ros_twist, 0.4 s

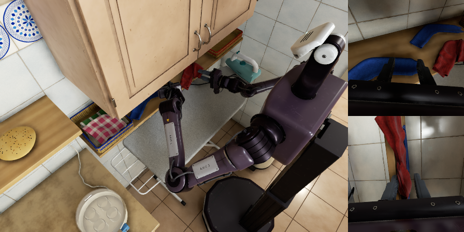R 580 -151 1152, 98 18 -10, 10 2 99, 32. L 618 93 1229, 75 -43 -50, -50 -87 0, 44. Base. Camera -3 674 2140, 41 -42 -81, -73 -68 -2

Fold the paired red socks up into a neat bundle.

right_twist: {linear: {x: 0.001, y: -0.001, z: -0.002}, angular: {x: 0.00, y: 0.00, z: 0.00}}
right_gripper: {position: 0.027}
left_twist: {linear: {x: 0.000, y: 0.000, z: 0.000}, angular: {x: 0.00, y: 0.00, z: 0.00}}
left_gripper: {position: 0.044}
cmd_vel: {linear: {x: 0.000, y: 0.000}, angular: {z: 0.000}}
